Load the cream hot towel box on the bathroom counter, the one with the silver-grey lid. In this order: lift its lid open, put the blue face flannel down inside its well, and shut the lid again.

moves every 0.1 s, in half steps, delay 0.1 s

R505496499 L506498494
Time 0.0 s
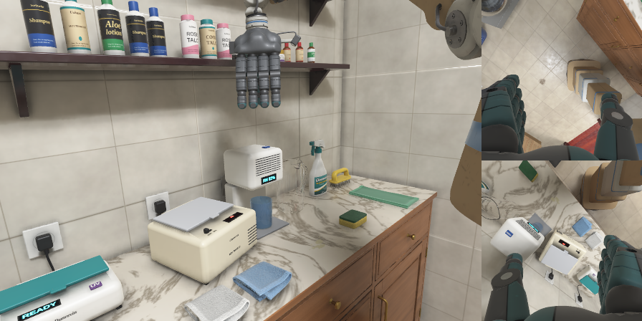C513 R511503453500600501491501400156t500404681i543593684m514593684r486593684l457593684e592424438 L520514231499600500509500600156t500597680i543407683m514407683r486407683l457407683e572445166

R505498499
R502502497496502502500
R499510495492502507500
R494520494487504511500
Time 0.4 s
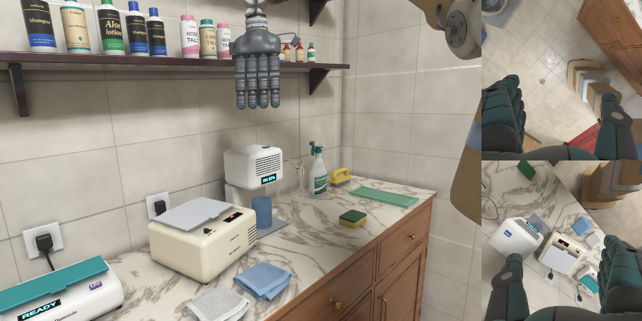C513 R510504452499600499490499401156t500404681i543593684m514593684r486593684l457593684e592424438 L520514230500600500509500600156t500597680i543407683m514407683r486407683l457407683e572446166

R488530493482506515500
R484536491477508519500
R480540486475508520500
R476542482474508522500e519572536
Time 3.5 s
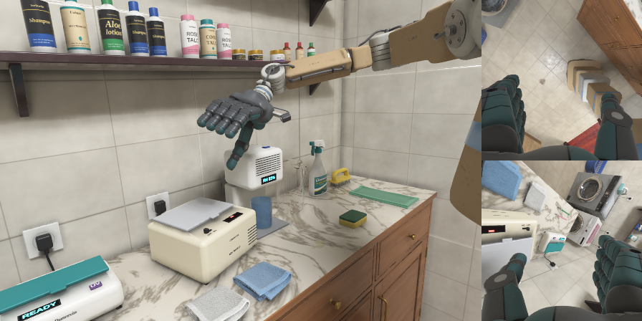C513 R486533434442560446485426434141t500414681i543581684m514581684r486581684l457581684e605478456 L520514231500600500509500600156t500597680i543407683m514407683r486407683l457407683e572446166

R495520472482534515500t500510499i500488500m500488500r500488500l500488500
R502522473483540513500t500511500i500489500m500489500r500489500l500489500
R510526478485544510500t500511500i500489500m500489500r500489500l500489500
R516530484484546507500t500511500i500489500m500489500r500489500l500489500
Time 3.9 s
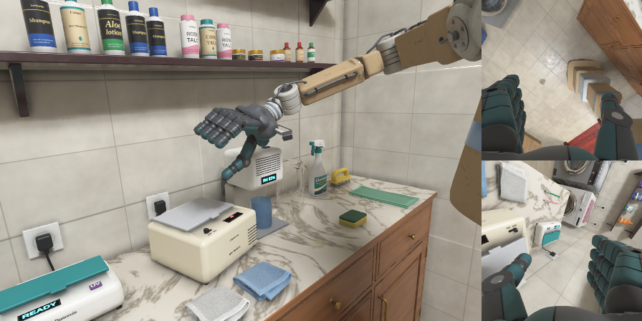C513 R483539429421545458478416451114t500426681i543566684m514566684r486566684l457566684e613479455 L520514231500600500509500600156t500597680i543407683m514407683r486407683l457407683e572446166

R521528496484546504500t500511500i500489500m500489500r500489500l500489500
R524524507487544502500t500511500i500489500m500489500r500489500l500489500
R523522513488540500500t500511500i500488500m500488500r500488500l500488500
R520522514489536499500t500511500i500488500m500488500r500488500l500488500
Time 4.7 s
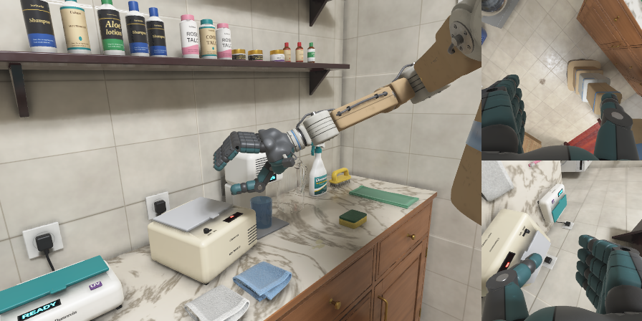C513 R488552432408539500461409486070t500447681i543542684m514542684r486542684l457542684e626501449 L520514230500600500509500600156t500597680i543407683m514407683r486407683l457407683e572446166

R502526508490524497500t500504499i500496499m500496499r500496499l500496499
R498526508490524497500t500502500i500497500m500497500r500497500l500497500
R498526508490522494500i500499500m500499500r500499500l500499500
R498526508490520494500t500509499i500497500m500497500r500497500l500497500
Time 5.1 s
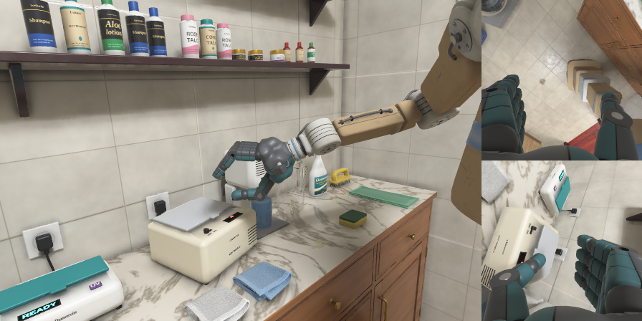C513 R488559435411542515457410501060t500453680i543540683m514540683r486540683l457540683e628518442 L520514230500600500509500600156t500597680i543407683m514407683r486407683l457407683e572446166

R498526508492520493500t500502500i500499500m500499500r500499500l500499500
R498524508495518493500t500503500i500498500m500498500r500498500l500498500
R500512504498510496500t500501500i500501500m500501500r500501500l500501500
hold
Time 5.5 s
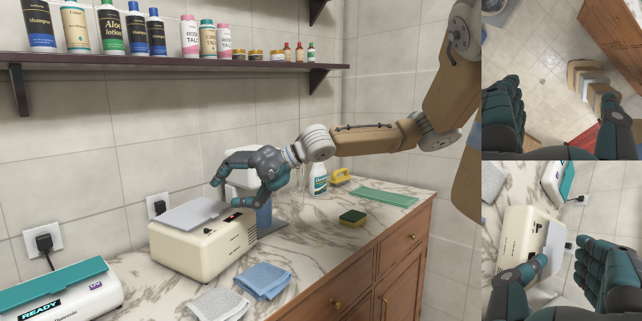C513 R487565437416548525454412514055t500457680i543538684m514538684r486538684l457538684e625531434 L520514230500600500509500600156t500597680i543407683m514407683r486407683l457407683e572446166

Ri500501500m500501500r500501500l500501500
R503496499500500500500
hold
R499500502
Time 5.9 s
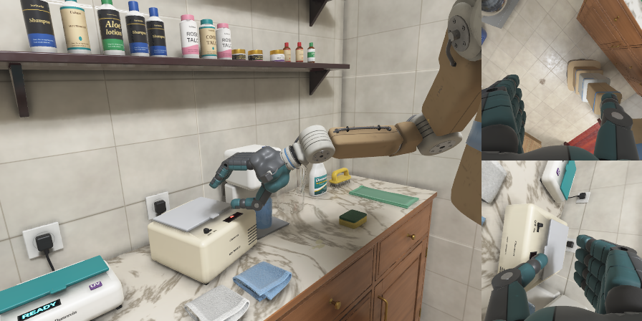C513 R487566437417548526454413515055t500457680i543539684m514539684r486539684l457539684e624532433 L520514230500600500509500600156t500597680i543407683m514407683r486407683l457407683e572446166

R490514510
R476528518
R467538525
R466540527
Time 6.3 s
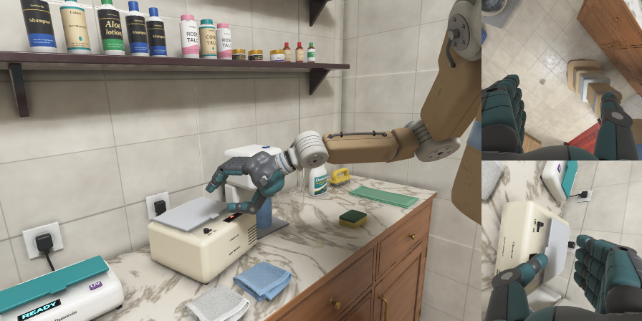C513 R482572441417549526454413515055t500458680i543539684m514539684r486539684l457539684e620538430 L520514230499600500509500600156t500597680i543407683m514407683r486407683l457407683e572446166

R470536524
R475528520498502499500
R481518517
R486508513500500500500
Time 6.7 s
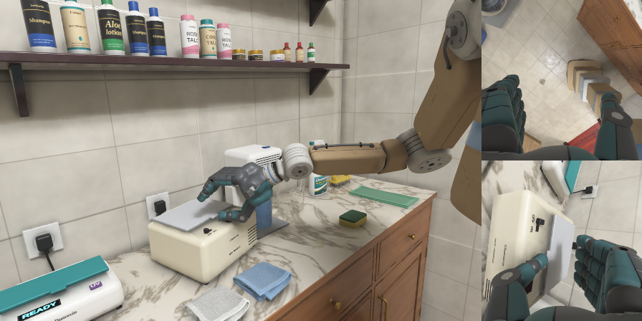C513 R476579446417549527454413515055t500458680i543539684m514539684r486539684l457539684e615542427 L520514230500600500509500600156t500597680i543407683m514407683r486407683l457407683e572446166

R489502512
R489500512
R493500508
R494500506
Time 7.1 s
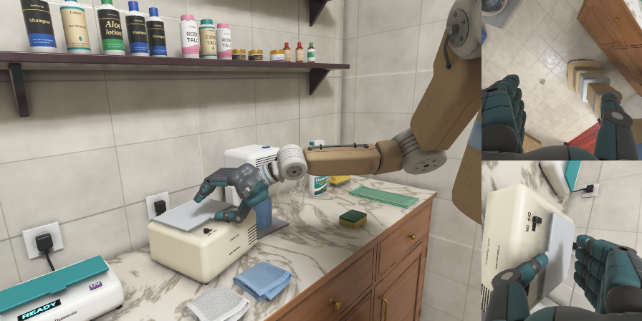C513 R474579447417550526453413516055t500458680i543539684m514539684r486539684l457539684e612543427 L520514230499600500509500600156t500597680i543407683m514407683r486407683l457407683e572446166

hold
Rt500499501
R497498505502500504500
R500494504506500510500 Le504494500
R503492502506500517500
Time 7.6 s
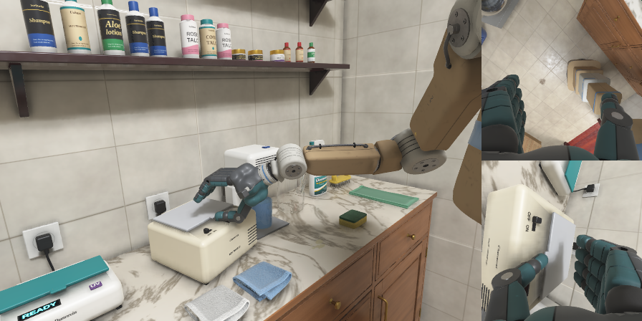C513 R474579447417549527453413516055t500458680i543539684m514539684r486539684l457539684e612543427 L520514230499600501509499600156t500597680i543407683m514407683r486407683l457407683e572446166

R506488501509500521500
R506484501508500523500
R505478503509500521500t500503500
R502472504508500518500t500504500
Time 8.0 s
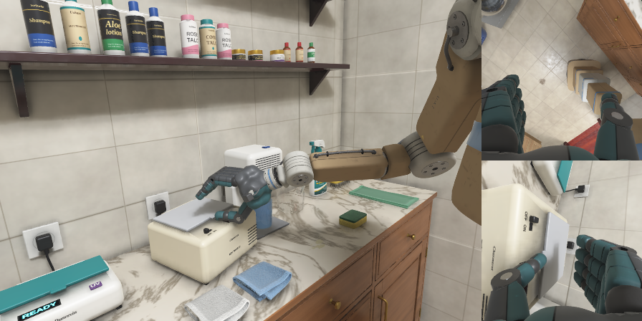C513 R475577447412539528463408513058t500455681i543539684m514539684r486539684l457539684e616544424 L520514230500600500509500600156t500597680i543407683m514407683r486407683l457407683e572446166

R495462504506500513500t500507500
R490448506t500511499
R482432508t500514499
R475434516t500511499
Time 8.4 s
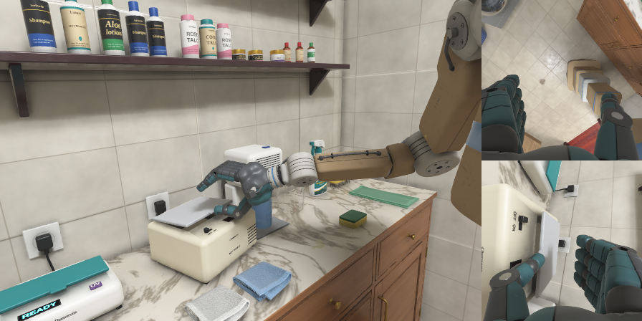C513 R475569448410531529470405510058t500455681i543539684m514539684r486539684l457539684e617541428 L520514230499600500509500600156t500597680i543407683m514407683r486407683l457407683e572446166

R466430522t500508499
R458428529
R451432534t500501500
R446440538t500497501
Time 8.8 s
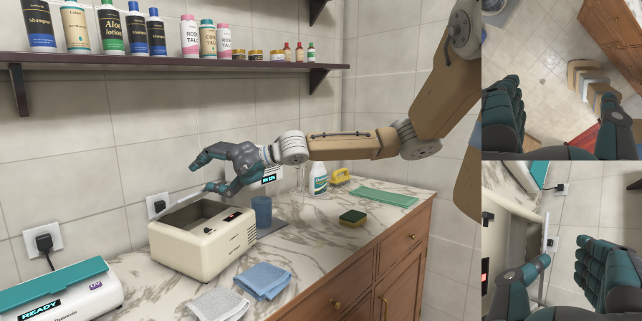C513 R468554453409531529471405510047t500466679i543539684m514539684r486539684l457539684e609532437 L520514230500600500509500600156t500597680i543407683m514407683r486407683l457407683e572446166

R444448542501500503500t500496501
R446452543t500495501
R447460541t500494501
R447466541t500493501
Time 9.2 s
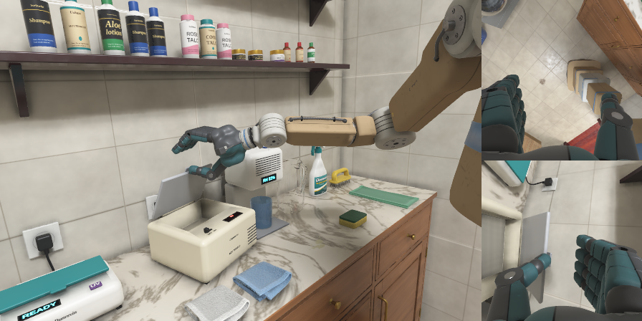C513 R456545461409530529471405510049t500464680i543539684m514539684r486539684l457539684e600528441 L520514230500600500509500600156t500597680i543407683m514407683r486407683l457407683e572446166

R449476537t500493500
R453484533t500493500
R461490528
R468494523t500494500
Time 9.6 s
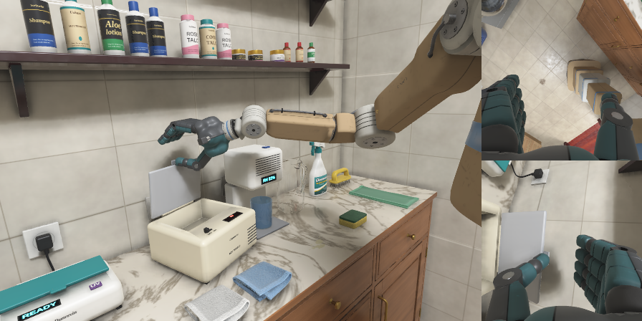C513 R445540469409530529471405509053t500460680i543539684m514539684r486539684l457539684e587527441 L520514230499600500509500600156t500597680i543407683m514407683r486407683l457407683e572446166

R483498513
R498498503t500495501
hold
hold
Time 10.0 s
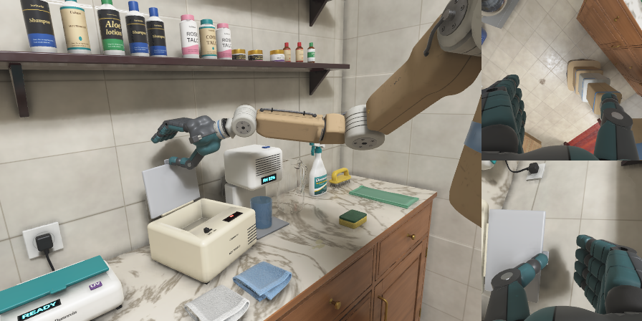C513 R440540473409530529472405509055t500458680i543539684m514539684r486539684l457539684e582528440 L519514231500600500509500600156t500597680i543407683m514407683r486407683l457407683e572446166

R529500482497498498500t500493501i500503500m500503500r500503500l500503500
R554500462490498497500t500491500i500509500m500509500r500509500l500509500
R580506444482498495500t500488500i500514500m500514500r500514500l500514500
R594514432477496492500t500485499i500518500m500518500r500518500l500518500 Le500498500
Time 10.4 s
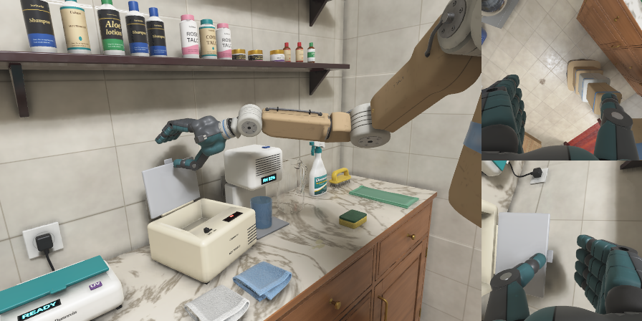C513 R445541469409532528470405512063t500452681i543541684m514541684r486541684l457541684e588526442 L519514231500600500509500600156t500597680i543407683m514407683r486407683l457407683e572446166

R596530426469494489500t500483500i500519500m500519500r500519500l500519500
R589544422466492487500t500481500i500519500m500519500r500519500l500519500
R583554423462490485500t500479500i500518500m500518500r500518500l500518500
R581556422461490484500t500481500i500515500m500515500r500515500l500515500
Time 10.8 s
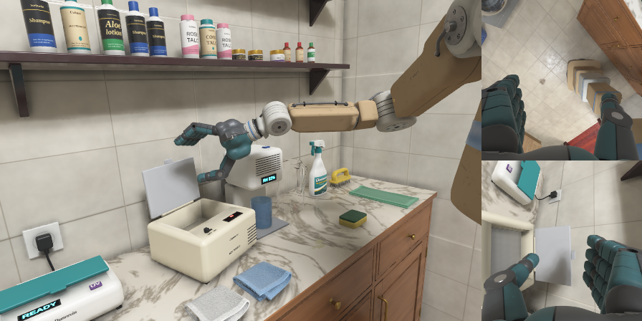C513 R465548454411543517463412531100t500437681i543563684m514563684r486563684l457563684e606517447 L520514231500600500509500600156t500597680i543407683m514407683r486407683l457407683e572446166

R581558422461492484500i500511500m500511500r500511500l500511500
R584556421462492485500t500492499
R586556422462492485500
R586556422461492484500
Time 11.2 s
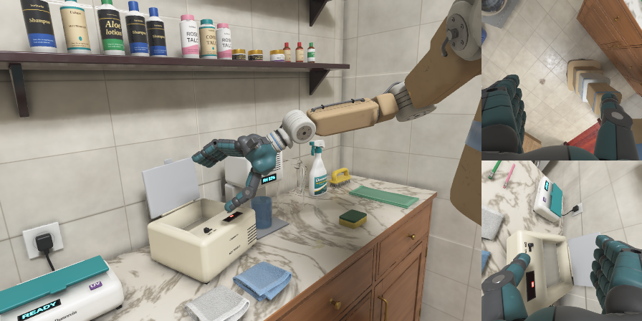C513 R484563435417555496452430553133t500420681i543578684m514578684r486578684l457578684e621510448 L520514230500600500509500600156t500597680i543407683m514407683r486407683l457407683e572446166

R583556423461490484500
R579558426462490485500
R570568434462492485500
R557578445464492486500
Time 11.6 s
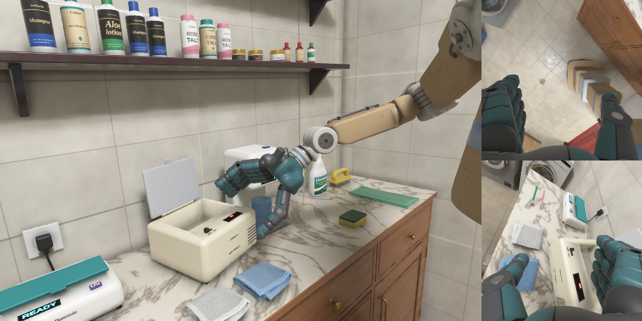C513 R501577420423560476442453567134t500418680i543579684m514579684r486579684l457579684e632515442 L520514230500600500509500600156t500597680i543407683m514407683r486407683l457407683e572446166

R533586466469492489500
R512592486475494491500
R499584497481496494500
R497568501485496494500
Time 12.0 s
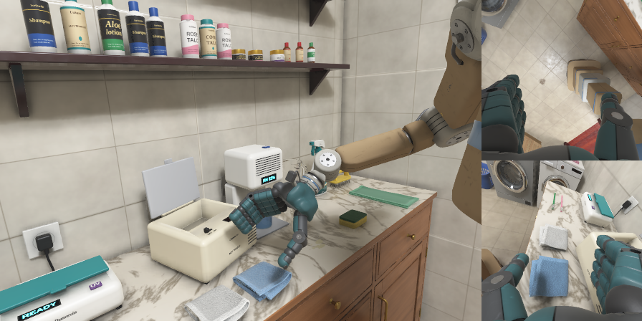C513 R507597414429558460437472572135t500418680i543579684m514579684r486579684l457579684e631533429 L520514230499600500509500600156t500597680i543407683m514407683r486407683l457407683e572446166

R500536500
hold
R504496500
hold
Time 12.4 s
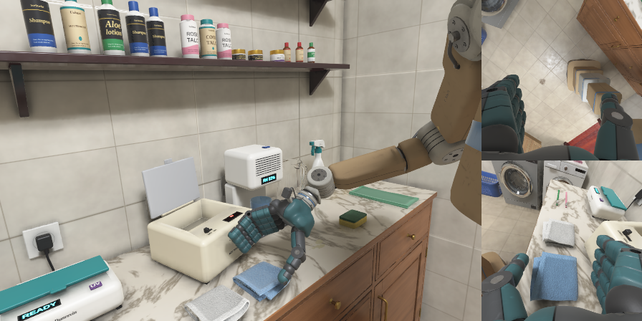C513 R506604414431557456435477573135t500418680i543579684m514579684r486579684l457579684e628537427 L520514230500600500509500600156t500597680i543407683m514407683r486407683l457407683e572446166

R502498501
hold
R500508500t500505500i500496499m500496499r500496499l500496499
R501526498
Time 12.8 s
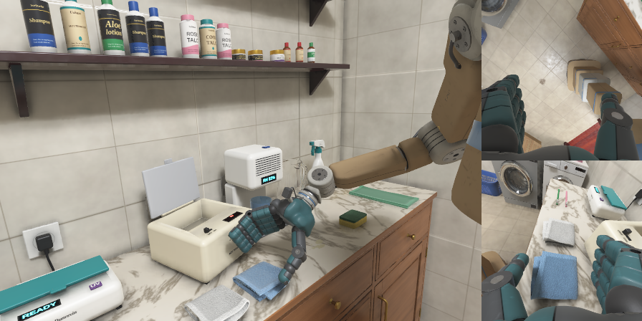C513 R507604414431558456435477573135t500418680i543579684m514579684r486579684l457579684e628537427 L520514230499600500509500600156t500597680i543407683m514407683r486407683l457407683e572446166

R503540499t500505500
R503548499t500505500i500495500m500495500r500495500l500495500
R503542499t500505500i500494500m500494500r500494500l500494500
R503528499t500505500i500494500m500494500r500494500l500494500
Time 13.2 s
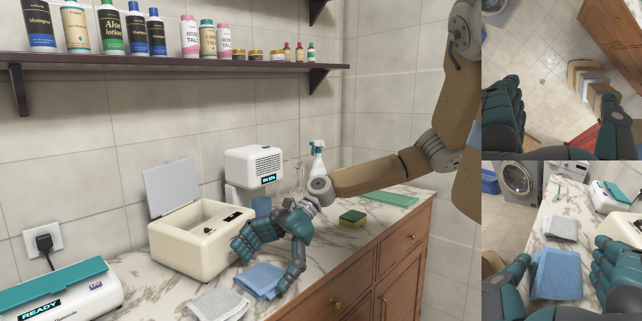C513 R506613414431557456435477573123t500424680i543573683m514573683r486573683l457573683e625543421 L520514230500600500509500600156t500597680i543407683m514407683r486407683l457407683e572446166

R503514499t500505500i500494500m500494500r500494500l500494500
Rt500505500i500494500m500494500r500494500l500494500
R502500501502500501500t500505500i500494500m500494500r500494500l500494500
R501500503503498502500t500505500i500494500m500494500r500494500l500494500
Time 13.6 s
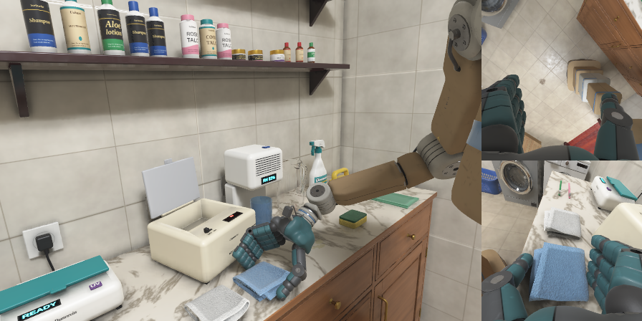C513 R507616413431557456435478573113t500428680i543567683m514567683r486567683l457567683e625544421 L520514230499600500509500600156t500597680i543407683m514407683r486407683l457407683e572446166

R501500503505498503500t500505500i500494500m500494500r500494500l500494500
Rt500506500i500494500m500494500r500494500l500494500
R503500502505498503500t500506500i500494500m500494500r500494500l500494500
Rt500506500i500494500m500494500r500494500l500494500
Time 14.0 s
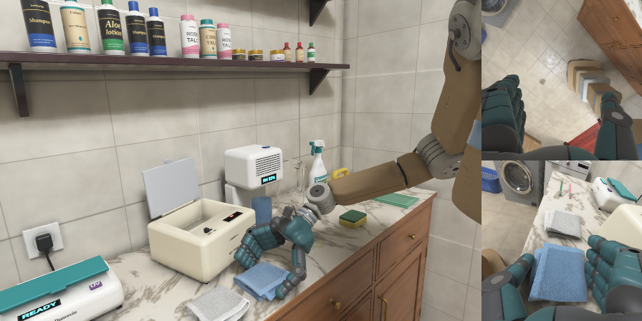C513 R507616413431557456434476572102t500431680i543559683m514559683r486559683l457559683e624544421 L520514230500600500509500600156t500597680i543407683m514407683r486407683l457407683e572446166

R503500502505498503500t500506500i500494500m500494500r500494500l500494500
R502500501505498503500t500506500i500495500m500495500r500495500l500495500
R501500503505498503500t500507500i500495500m500495500r500495500l500495500
R501500503507498504500i500495500m500495500r500495500l500495500
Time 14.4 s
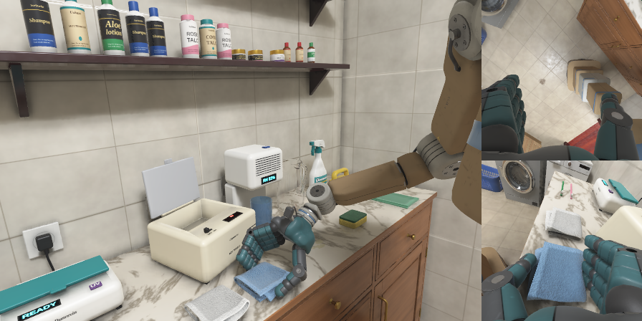C513 R507616413431557455433475570093t500435680i543554683m514554683r486554683l457554683e624544421 L520514230500600500509500600156t500597680i543407683m514407683r486407683l457407683e572446166

Rt500507500i500495500m500495500r500495500l500495500
R503502502505498503500t500507500i500495500m500495500r500495500l500495500
R503502502505498503500t500507501i500495500m500495500r500495500l500495500
R502500504507498504500t500507501i500495500m500495500r500495500l500495500
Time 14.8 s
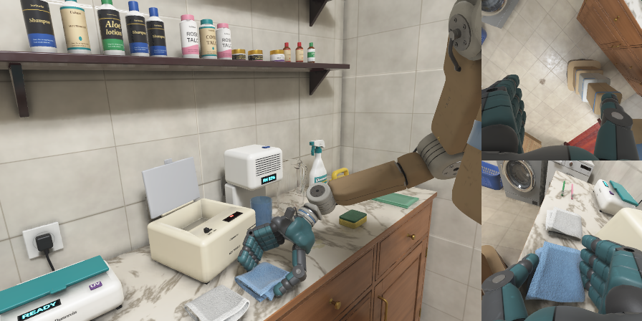C513 R507616413431557455433473569083t500440679i543549683m514549683r486549683l457549683e624544420 L520514230500600500509500600156t500597680i543407683m514407683r486407683l457407683e572446166

R502500504507498504500t500506501i500495500m500495500r500495500l500495500
R502502504507498504500t500506500i500495500m500495500r500495500l500495500
R503502502507498504500t500505500i500495500m500495500r500495500l500495500
R503502502507496504500t500505500i500495500m500495500r500495500l500495500
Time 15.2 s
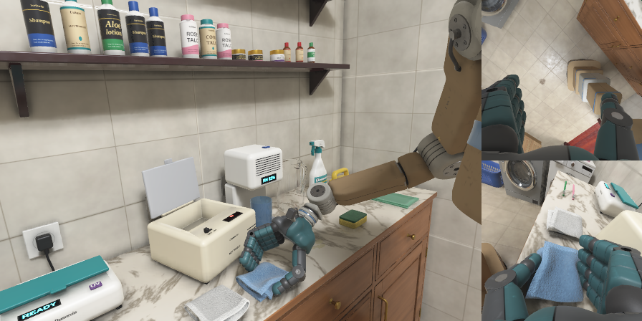C513 R507616413431557456432470567072t500445680i543543683m514543683r486543683l457543683e625544420 L520514230500600500509500600156t500597680i543407683m514407683r486407683l457407683e572446166

R502502504507496504500t500505500i500495500m500495500r500495500l500495500
R502502504507498504500t500505500i500495500m500495500r500495500l500495500
R502502504507498504500t500505500i500495500m500495500r500495500l500495500
R502502504507496504500t500505500i500495500m500495500r500495500l500495500
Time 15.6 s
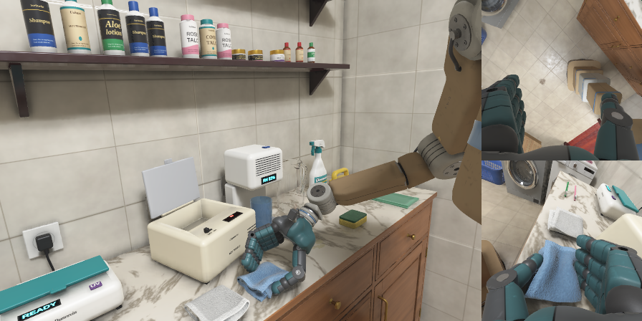C513 R507616413431557455431467564063t500449680i543538683m514538683r486538683l457538683e625544420 L520514230500600500509500600156t500597680i543407683m514407683r486407683l457407683e572446166

R502502504509496505500t500505500i500495500m500495500r500495500l500495500
R503502502509496505500t500505500i500495500m500495500r500495500l500495500
R503502502509496505500t500505500i500495500m500495500r500495500l500495500
R503502502509496505500t500505500i500495500m500495500r500495500l500495500
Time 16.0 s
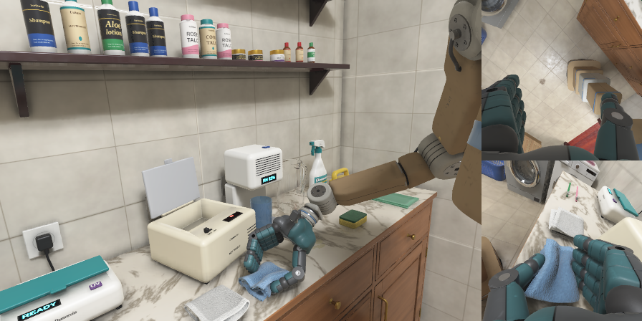C513 R507616412431557455430462560052t500454680i543532683m514532683r486532683l457532683e625544420 L520514230500600500509500600156t500597680i543407683m514407683r486407683l457407683e572446166

R503502502509496505500i500495500m500495500r500495500l500495500
R505502503509496505500t500504500i500495500m500495500r500495500l500495500
R504502505509496505500t500504501i500495500m500495500r500495500l500495500
R503502502509496505500t500504501i500495500m500495500r500495500l500495500
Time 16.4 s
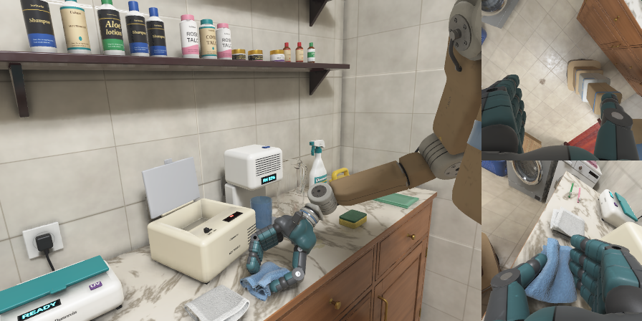C513 R507616412431557456429458557043t500458680i543527683m514527683r486527683l457527683e625544420 L520514230500600500509500600156t500597680i543407683m514407683r486407683l457407683e572446166

R503502502509494505500t500504501i500495500m500495500r500495500l500495500
R503502502509494505500t500504500i500495500m500495500r500495500l500495500
R503502502510494506500t500505500i500495500m500495500r500495500l500495500
R505502503510494506500i500495500m500495500r500495500l500495500
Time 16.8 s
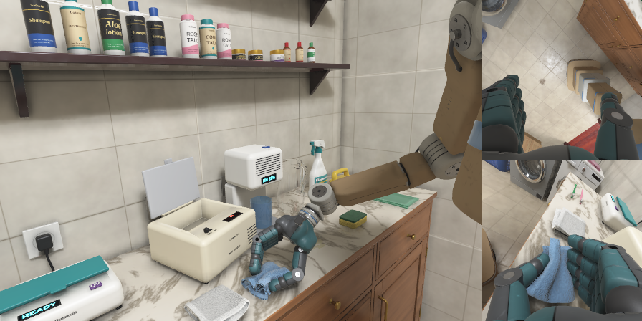C513 R508616412431557456428453552033t500463680i543522683m514522683r486522683l457522683e626544420 L520514230500600500509500600156t500597680i543407683m514407683r486407683l457407683e572446166

R505502503510494506500t500504500i500495500m500495500r500495500l500495500
R503502502509496505500t500504500i500495500m500495500r500495500l500495500
R503502502t500504501i500494500m500494500r500494500l500494500
Rt500504501i500494500m500494500r500494500l500494500
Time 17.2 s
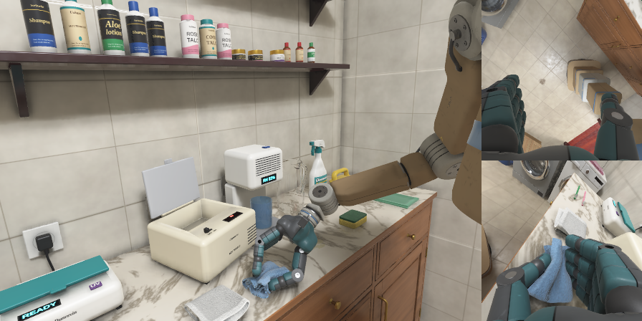C513 R508616412431557456428448546025t500467680i543517684m514517684r486517684l457517684e626544420 L520514230500600500509500600156t500597680i543407683m514407683r486407683l457407683e572446166

R502502504502498501500t500499500i500494499m500494499r500499499l500494499
Ri500493499m500493499r500500499l500493499
Ri500493499m500493499l500493499
hold
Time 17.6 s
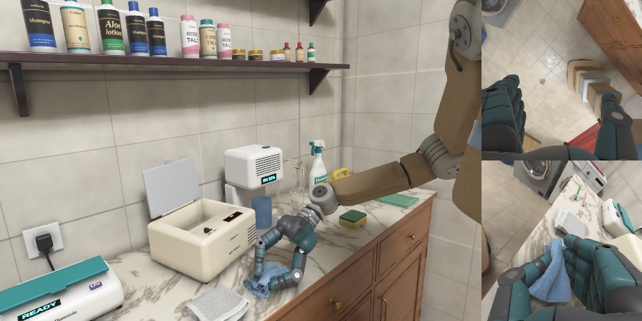C513 R508616412431557455428447545021t500467680i543514684m514514684r486514684l457514684e626544420 L520514230499600500509500600156t500597680i543407683m514407683r486407683l457407683e572446166

Ri500493499m500493499l500498499
R505488503501502498500i500493499m500493499
R505462503
R499428506500510500500t500500501
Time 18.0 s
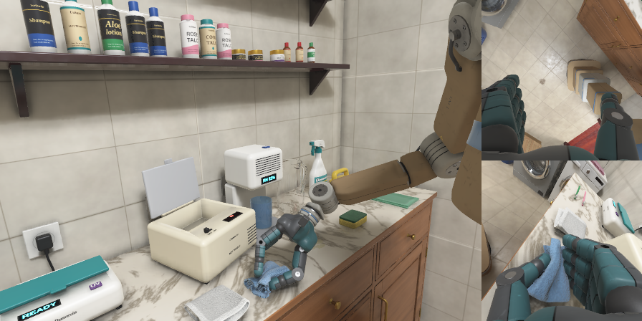C513 R508613413431558456428448545021t500465680i543512684m514512684r486512684l457512684e628542422 L520514230500600500509500600156t500597680i543407683m514407683r486407683l457407683e572446166

R491398511497524498500
R489390512495530497500
R486400513495530497500t500501499
R485412514496528500500t500505499i500497499m500497499r500497499l500497499
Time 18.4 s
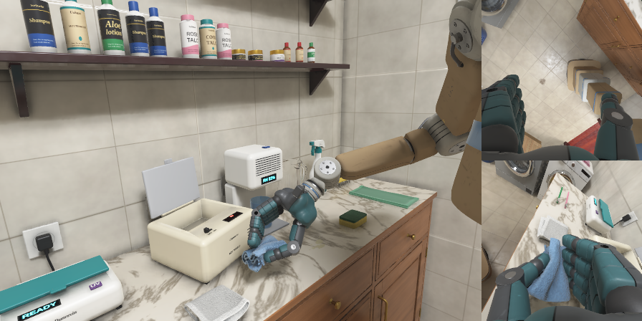C513 R506594415426559467435450558022t500463681i543511684m514511684r486511684l457511684e633532430 L520514230500600500509500600156t500597680i543407683m514407683r486407683l457407683e572446166

R477424519496530500500t500513496i500494497m500494497r500494497l500494497
R468438528494532499500t500520494i500491496m500491496r500491496l500491496
R464446535494534499500t500521493i500491496m500491496r500491496l500491496
R453458547493540496500
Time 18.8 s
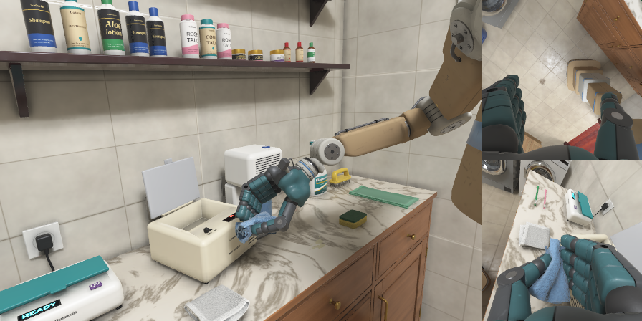C513 R499578422421560485451454574012t500470679i543508683m514508683r486508683l457508683e631519440 L520514230500600500509500600156t500597680i543407683m514407683r486407683l457407683e572446166

R438470559492546498500i500492497m500492497r500492497l500492497
R430482570492550498500
R428492574493552496500
R425496575493552496500t500515496
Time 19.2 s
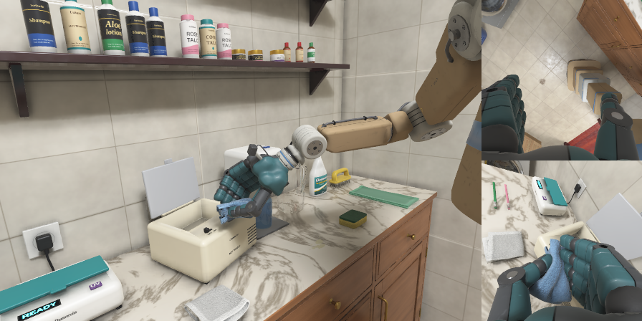C513 R484574437422562509479460589010t500472678i543507683m514507683r486507683l457507683e618528439 L520514230499600500509500600156t500597680i543407683m514407683r486407683l457407683e572446166

R423498574491550495500
R423498574492550493500
R424498572494550494500
R429510568493550496500r500492497
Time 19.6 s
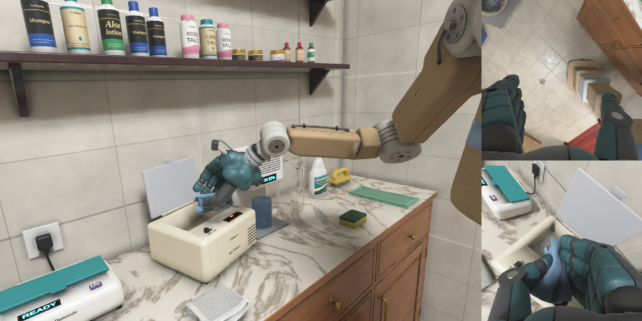C513 R467574454432566532511466593009t500473678i543507683m514507683r486508683l457507683e595539432 L520514230499600500509500600156t500597680i543407683m514407683r486407683l457407683e572446166

R436526560493548496500i500492497m500492497l500492497
R454548540496538495500t500514496
R473566519498526496500 Le502498501
R490572506497516498500t500515496
